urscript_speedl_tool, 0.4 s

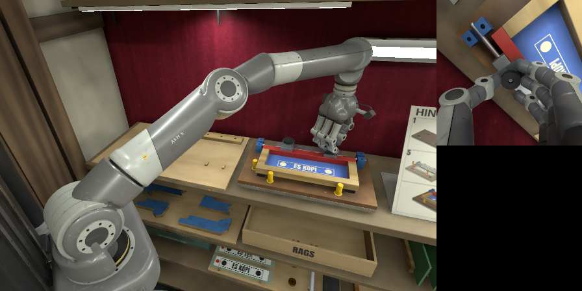R 359 482 734, 0 100 0, -86 0 -50, 33, tips 0 -26 176, 30 20 176, 0 30 179, -30 20 176. Camera 582, -3 54 84, 100 5 0

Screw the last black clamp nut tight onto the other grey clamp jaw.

speedl(in_tool([0.004, 0.005, -0.004, -0.02, 0.02, -0.88]), a=5)
rq_move(179)
set_thumb([0.000, -0.022, 0.000])
set_index([0.000, 0.023, 0.002])
set_middle([0.000, 0.015, 0.000])
set_ring([0.000, 0.024, 0.002])
